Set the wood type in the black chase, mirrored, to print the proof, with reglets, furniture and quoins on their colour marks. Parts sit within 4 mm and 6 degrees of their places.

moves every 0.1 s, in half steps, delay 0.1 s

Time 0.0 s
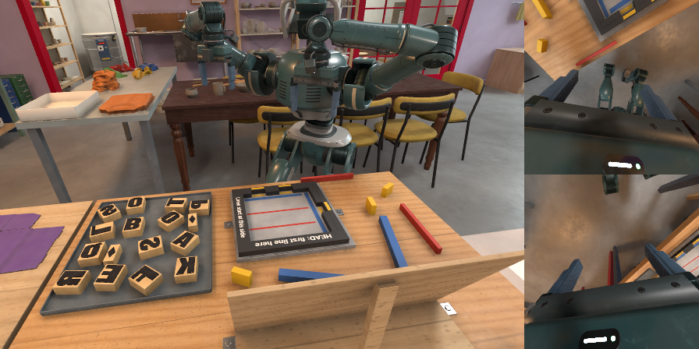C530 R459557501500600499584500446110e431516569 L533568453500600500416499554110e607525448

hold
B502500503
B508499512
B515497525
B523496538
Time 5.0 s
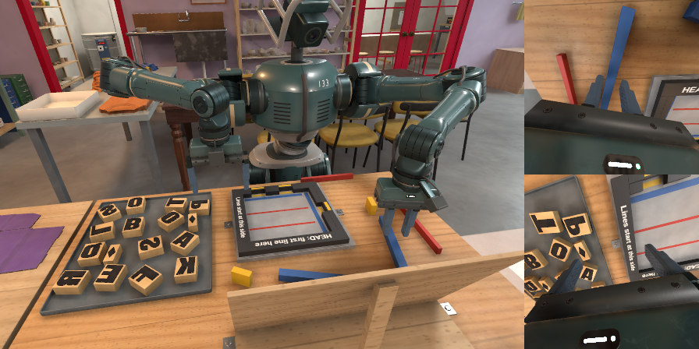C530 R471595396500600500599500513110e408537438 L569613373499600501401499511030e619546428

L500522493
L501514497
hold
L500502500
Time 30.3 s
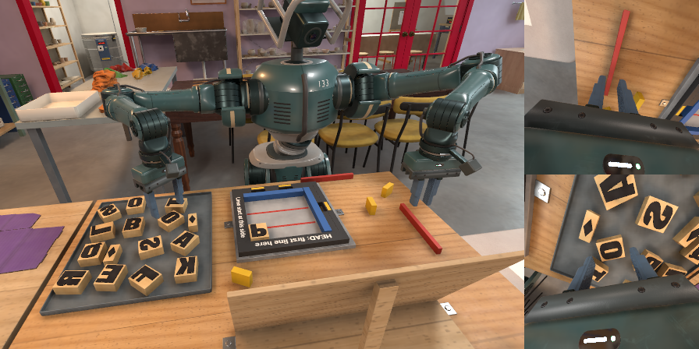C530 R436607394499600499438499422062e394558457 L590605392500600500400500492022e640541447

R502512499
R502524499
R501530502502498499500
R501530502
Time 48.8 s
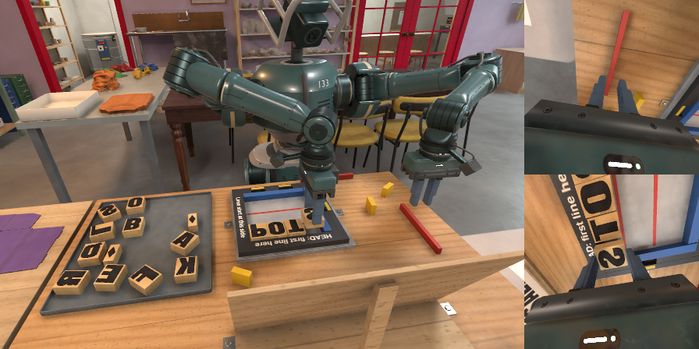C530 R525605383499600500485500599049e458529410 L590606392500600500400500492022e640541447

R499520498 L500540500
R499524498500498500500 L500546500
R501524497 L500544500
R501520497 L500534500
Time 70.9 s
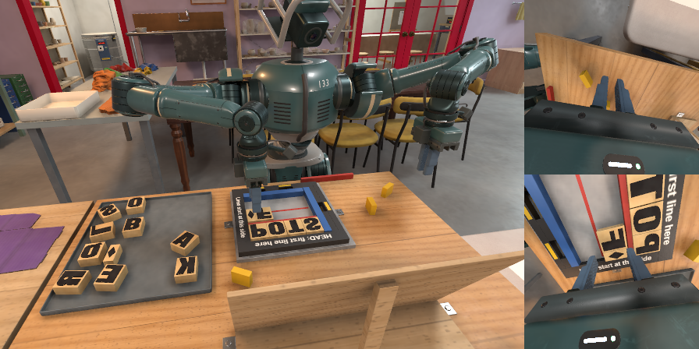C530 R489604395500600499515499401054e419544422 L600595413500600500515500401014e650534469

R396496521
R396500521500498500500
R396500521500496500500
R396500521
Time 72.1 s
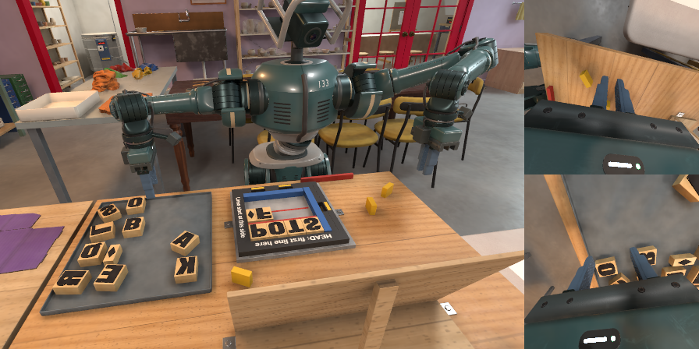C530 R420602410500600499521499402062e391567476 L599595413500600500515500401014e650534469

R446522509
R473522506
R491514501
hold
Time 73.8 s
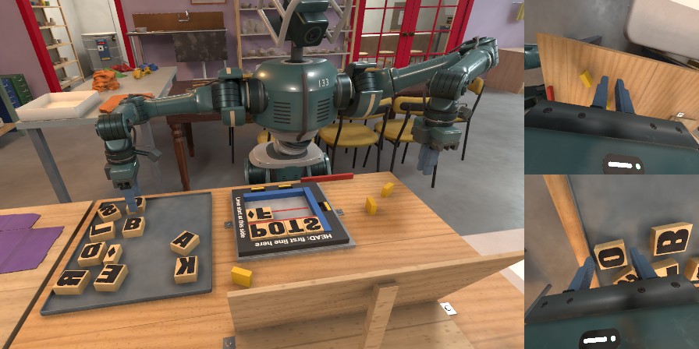C530 R408614412500600500523500403062e392572485 L599595413500600500515500401014e650534469

hold
hold
R500496500
R500484500500500500493
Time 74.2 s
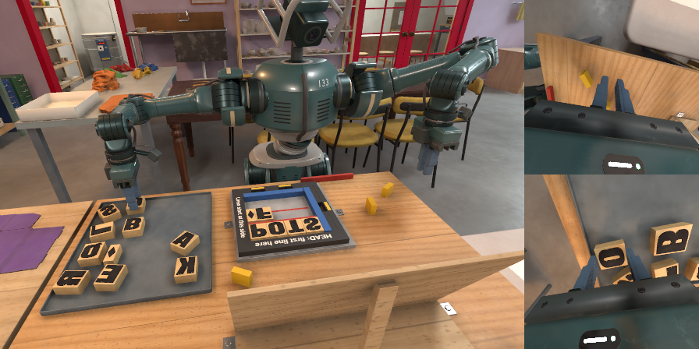C530 R408614412500600500523500403049e392572485 L599595413500600500515500401014e650534469

R504466499
R524446496
R547434491
R575450486500502500500
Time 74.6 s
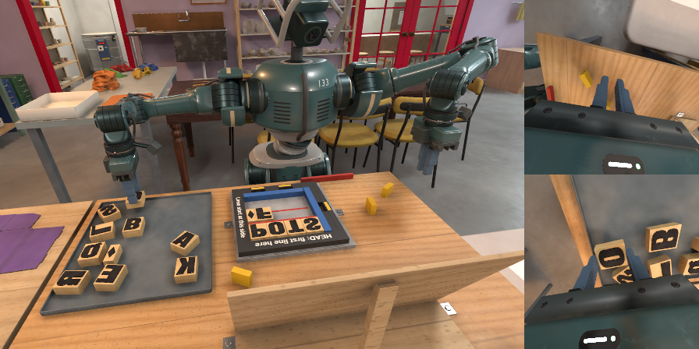C530 R409609412500600500523500403049e391571483 L599595413500600500515500401014e650534469

R597474486
R605492485500502500500
R609498483499502498500
R609500483501504497500
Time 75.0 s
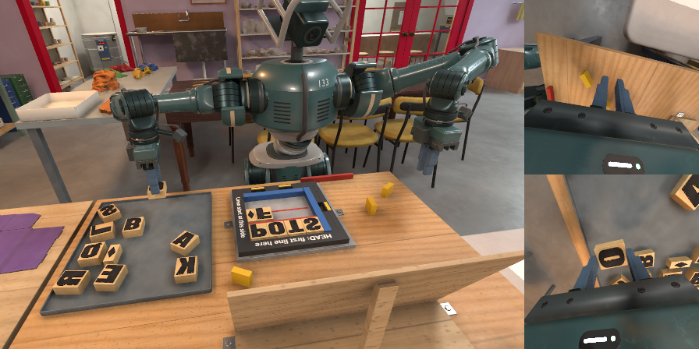C530 R429600409499600500521500402049e391564471 L599595413500600500515500401014e650534469

R607500484
R606502482e528452416
R608502481499502498500e539448411
R608498481500504500500
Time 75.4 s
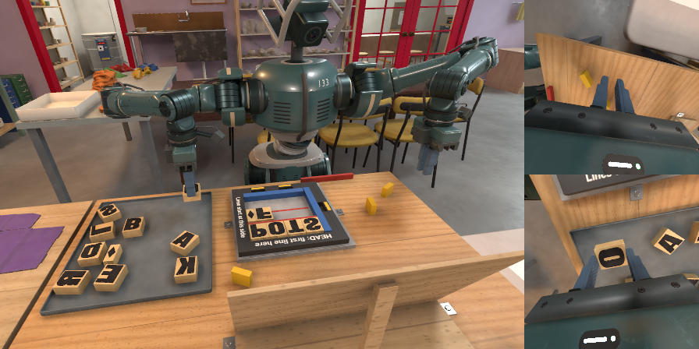C530 R453600405500600500520500402049e396555453 L599595413500600500515500401014e650534469

R608500481
R608500481499502498500
R606502482499504498500
R606500479e582468424
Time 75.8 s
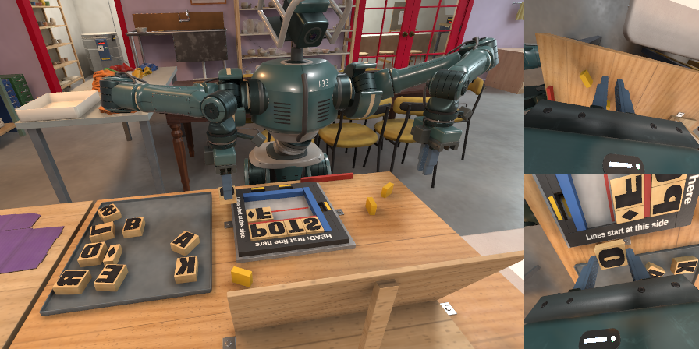C530 R476600401499600500518500402049e409545433 L599595413500600500515500401014e650534469

R605502481499502498500e587470432
R598508481499502498500e584480442
R585514484
R555518489499502498500
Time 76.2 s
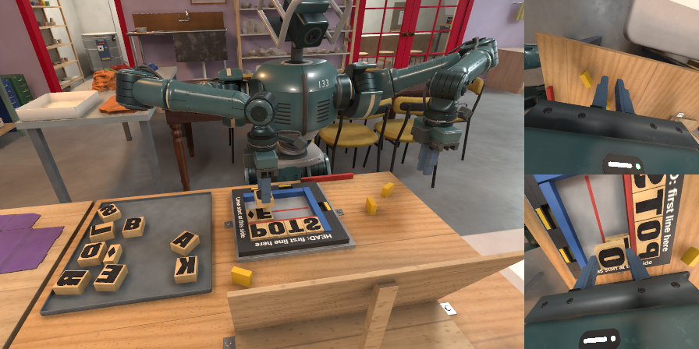C530 R499601397499600499516499401049e427539417 L600595413500600500515500401014e650534469

R527520494
R509514496
hold
hold
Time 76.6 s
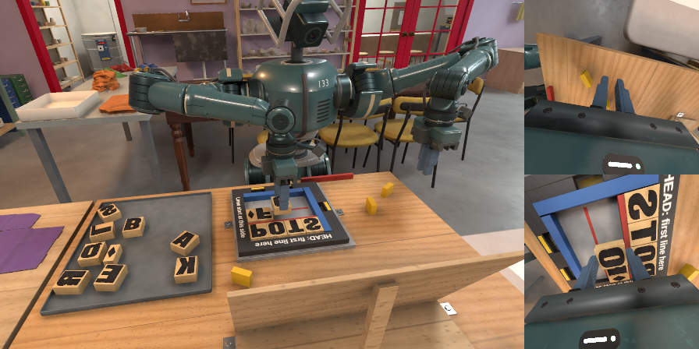C530 R507604396500600499515499401049e435540413 L599595413500600500515500401014e650534469

hold
R498504501
R499512503
R498520501
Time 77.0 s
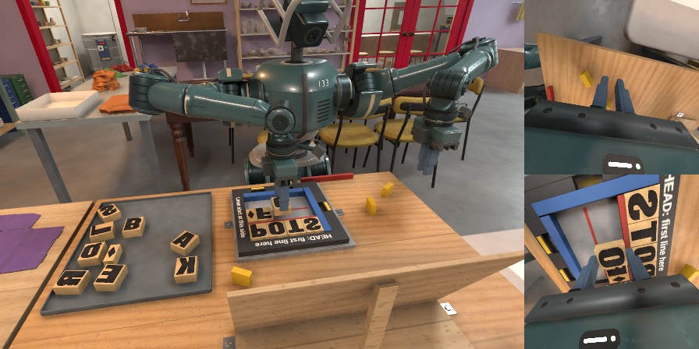C530 R507605396500600499515499401049e435540413 L599595413500600500515500401014e650534469

R500524500
R499524498502500499500
R496520498
R496512498
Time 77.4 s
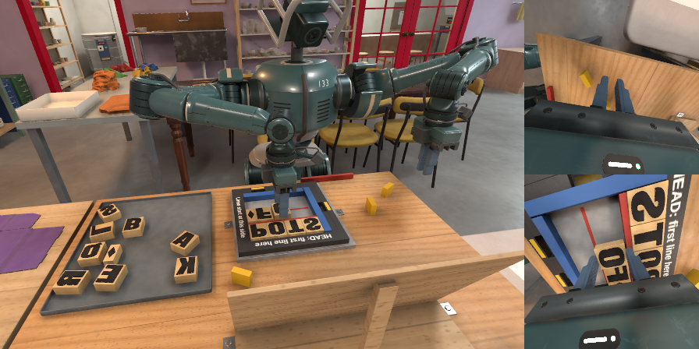C530 R507610396500600500515500401049e435543412 L599595413500600500515500401014e650534469

R497508499500500500510
R500504500500500500503
hold
hold
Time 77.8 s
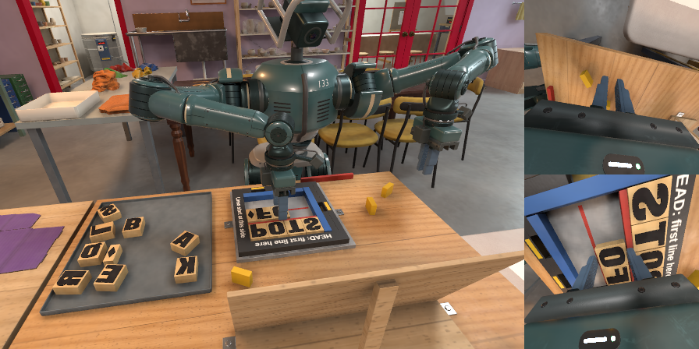C530 R507612395500600499515499401052e434544412 L599595413500600500515500401014e650534469

hold
hold
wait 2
R500484500
R493466497500504500500
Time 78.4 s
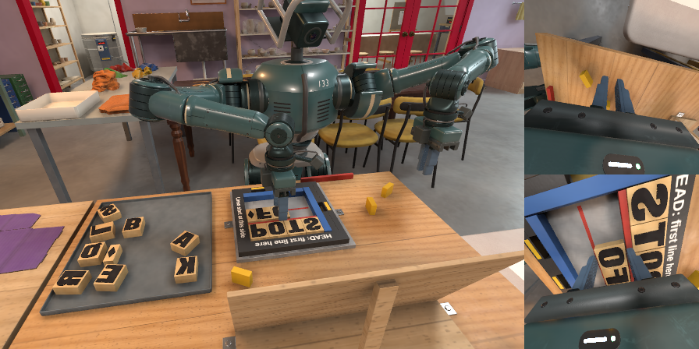C530 R507612395500600500515500401052e434544412 L599595413500600500515500401014e650534469

R466456484498516501500
R435456471500530500510
R414470461500540500500e441492542
R403488456501544502500
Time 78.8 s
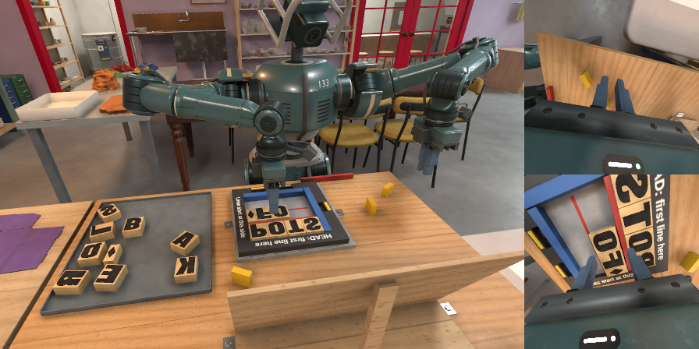C530 R502605393500600499507499400054e428541416 L600595413500600500515500401014e650534469

R401498456501546502500
R401500456500546500500
R401500456500546500500
R400500454498546501500
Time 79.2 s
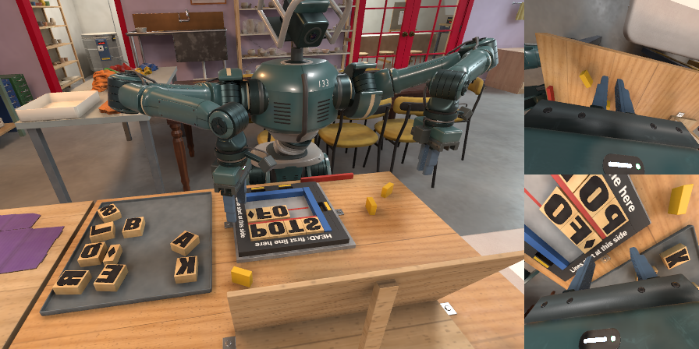C530 R478602383500600500469500405062e416543425 L599595413500600500515500401014e650534469

R400500454499548503500e473508528
R401500456501548502500e479504523
R402500455500546500500
R400500454498546501500
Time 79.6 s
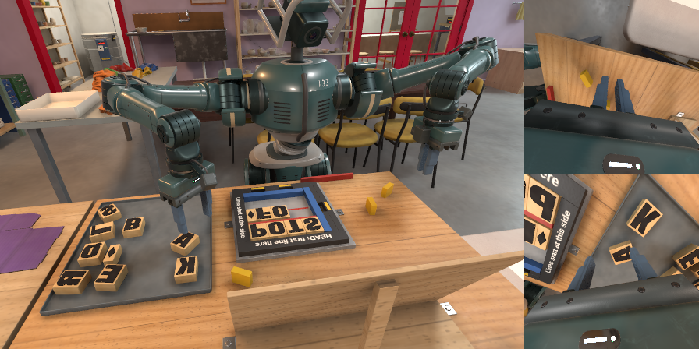C530 R456602373500600500438500422062e409546432 L599595413500600500515500401014e650534469

R400500454498546501500
R400500454498546501500
R401500453499546503500
R402500455501546502500
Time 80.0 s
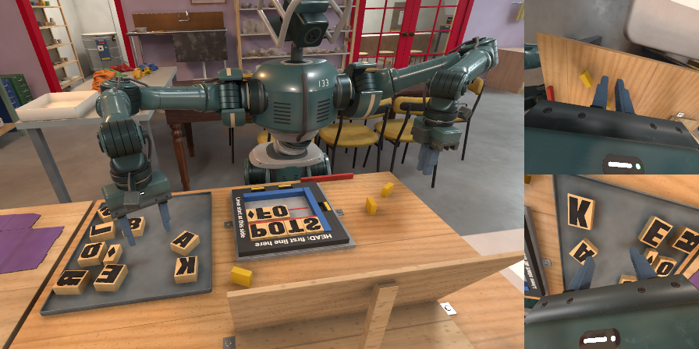C530 R436602364500600500417500445062e407548434 L599595413500600500515500401014e650534469

R402500455500546500500e519496478
R402504455498544501500
R408508456498542501500
R421516461498536501500
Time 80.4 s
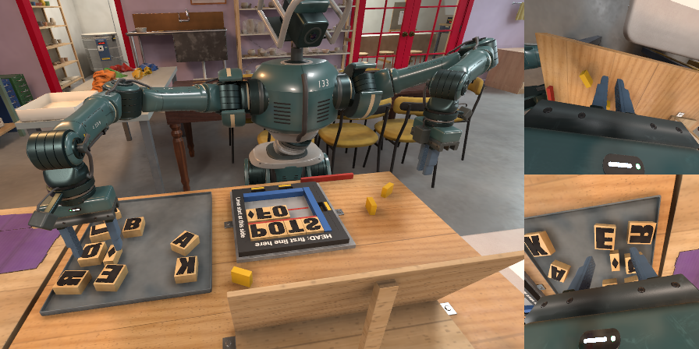C530 R412602354500600500402500481062e411548429 L599595413500600500515500401014e650534469

R449522474499524503500
R477524487499512503500
R493514493
R498504497
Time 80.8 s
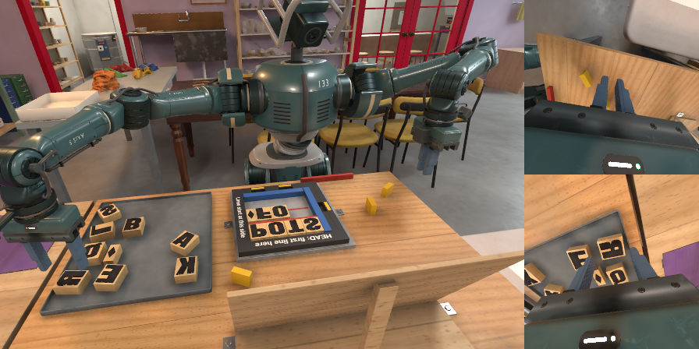C530 R400606348500600500400500501062e418552421 L599595413500600500515500401014e650534469

hold
hold
R501512502
R501524502
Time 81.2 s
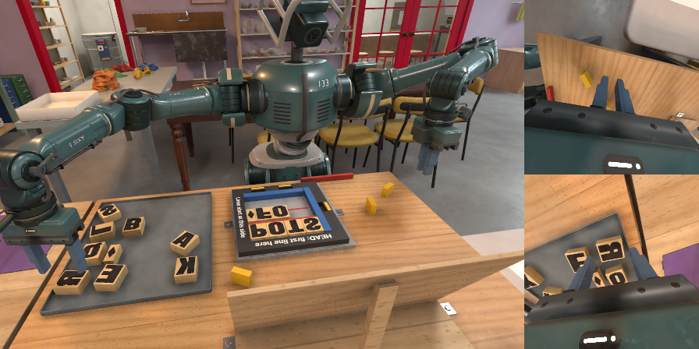C530 R400607348499600500400499500062e418552421 L599595413500600500515500401014e650534469

R501530502
R503528501
R503520501
R503512501499500498482
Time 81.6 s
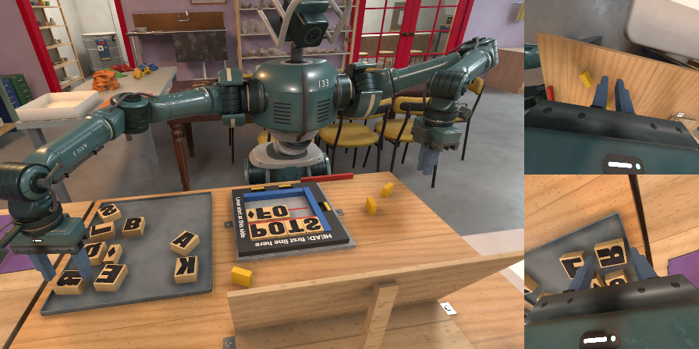C530 R400612348499600500400499500062e417554422 L599595413500600500515500401014e650534469

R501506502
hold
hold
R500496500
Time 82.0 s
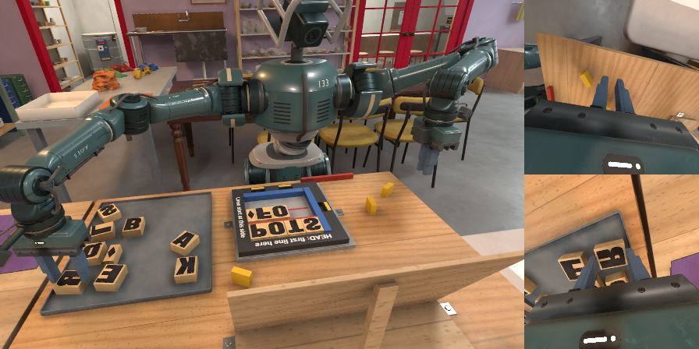C530 R400614349500600499400500500049e416555422 L599595413500600500515500401014e650534469

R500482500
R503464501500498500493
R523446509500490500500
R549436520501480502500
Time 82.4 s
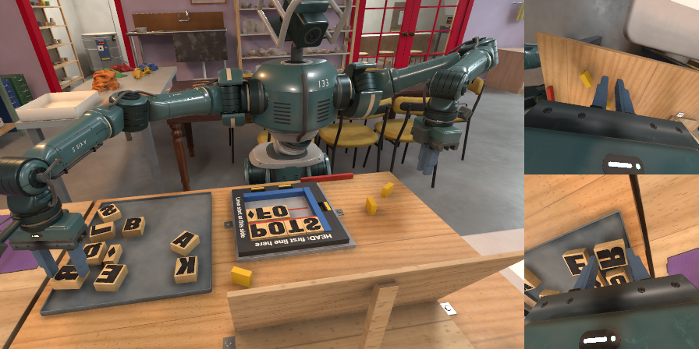C530 R401609349500600499400500499049e416554422 L599595413500600500515500401014e650534469

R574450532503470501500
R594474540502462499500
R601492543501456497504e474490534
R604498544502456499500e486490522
